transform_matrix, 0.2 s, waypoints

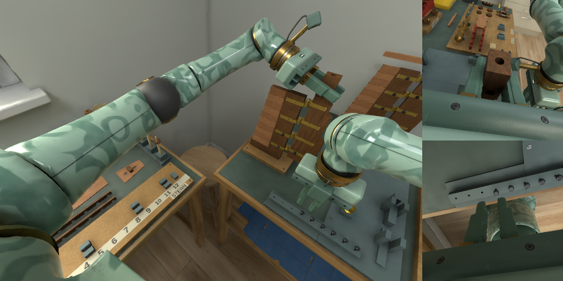R 462 -68 77, -2 0 -100, -22 -98 0, 16. L 619 -30 276, -20 -93 -32, -98 21 0, 22. Base. Camera 183 39 483, 61 34 -71, 48 -88 0
right matrix: 0.976 -0.215 -0.020 0.462 -0.215 -0.977 0.005 -0.068 -0.020 -0.001 -1.000 0.077; gripper: 0.016
left matrix: -0.065 -0.977 -0.202 0.619 -0.312 0.212 -0.926 -0.030 0.948 0.002 -0.318 0.276; gripper: 0.022
base: 0.000 0.000 0.000

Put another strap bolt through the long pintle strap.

right matrix: 0.972 -0.216 -0.095 0.456 -0.215 -0.976 0.026 -0.073 -0.098 -0.005 -0.995 0.055
left matrix: -0.055 -0.980 -0.193 0.618 -0.304 0.201 -0.931 -0.030 0.951 0.007 -0.309 0.277; gripper: 0.020
base: 0.001 -0.001 -0.001
